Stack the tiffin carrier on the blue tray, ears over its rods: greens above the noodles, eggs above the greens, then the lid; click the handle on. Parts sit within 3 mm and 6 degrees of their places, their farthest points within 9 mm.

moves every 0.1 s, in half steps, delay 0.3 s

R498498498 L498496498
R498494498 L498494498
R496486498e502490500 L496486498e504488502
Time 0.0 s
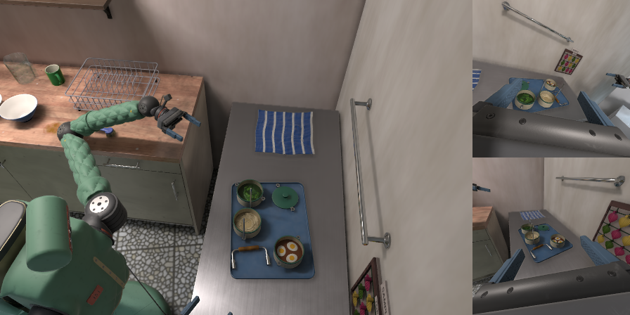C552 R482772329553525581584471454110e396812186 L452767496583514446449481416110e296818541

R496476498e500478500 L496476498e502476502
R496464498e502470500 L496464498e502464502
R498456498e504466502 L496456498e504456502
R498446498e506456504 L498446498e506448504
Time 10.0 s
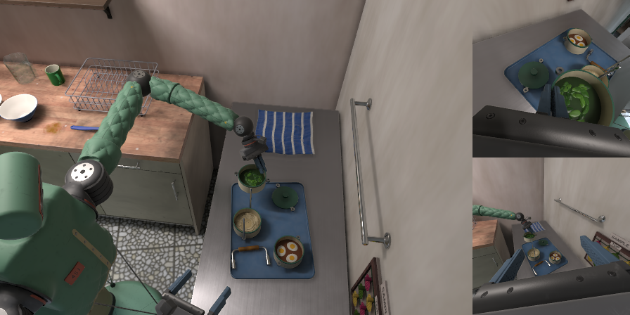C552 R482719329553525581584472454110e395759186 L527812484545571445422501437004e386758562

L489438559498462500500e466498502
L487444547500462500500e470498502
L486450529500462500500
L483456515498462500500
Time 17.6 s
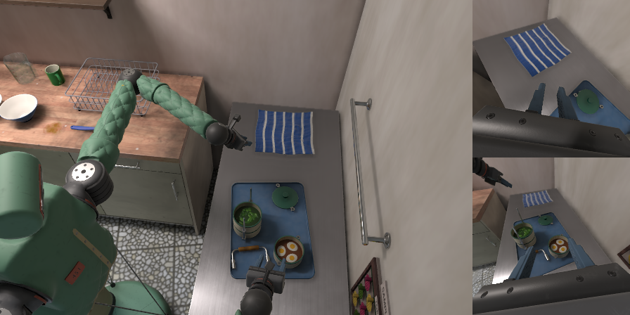C552 R531788372527551582596486476042e444784227 L510795509556571543561500421024e379757562

R555578549492494506500
R555578549492494508500
R557578551492494508500
R555576549492494506500
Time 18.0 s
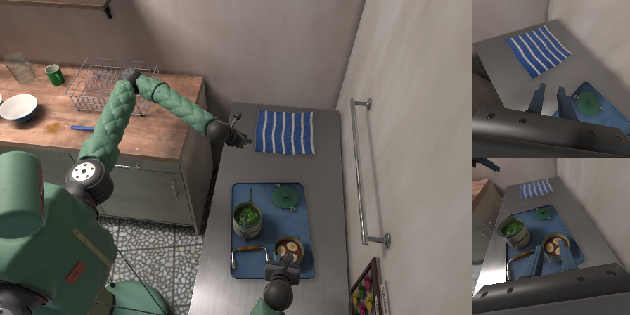C552 R543805383520556580598491482030e452791242 L510795510556571543561500421024e379756562

R555578549492494506500
R550570543494496506500
R544562540494496506500 L496494498
R530540526496498504500
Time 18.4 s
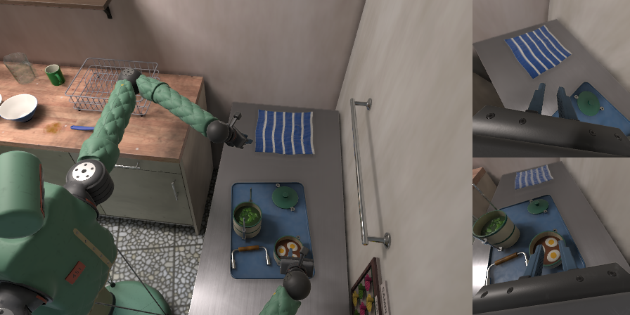C552 R556822394512561578599496487030e460796261 L510795510556571543561500421024e379756562

R517524517498498502500
R508510506
R502502500
L498496498
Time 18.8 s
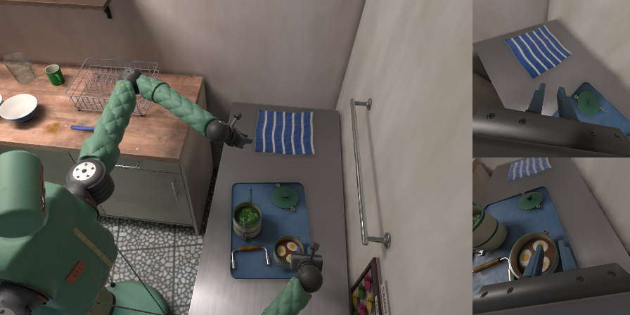C552 R563832400508564577599500490030e463798272 L510795510556571543561500421024e378756562

hold
hold
hold
hold
R496492498
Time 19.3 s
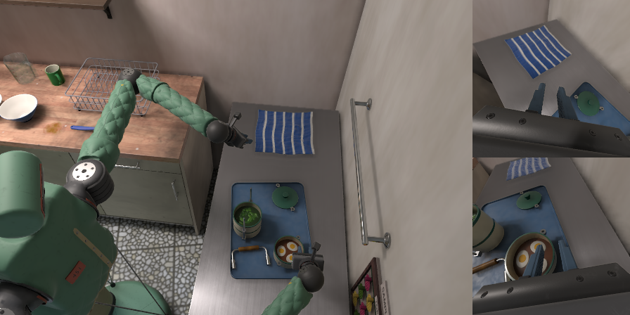C552 R564833401508564577599500490030e464799275 L510794510556571543561500421024e378756562

hold
hold
R496496498
hold
hold
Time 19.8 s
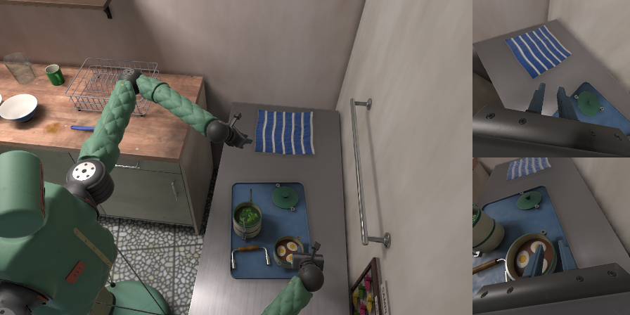C552 R564833401508564577599500490030e464799275 L510794510556571543561500421024e378756562

R498504502
R498518506
R499532512
R499540516498498500500
R497536516
R499528510500500500500
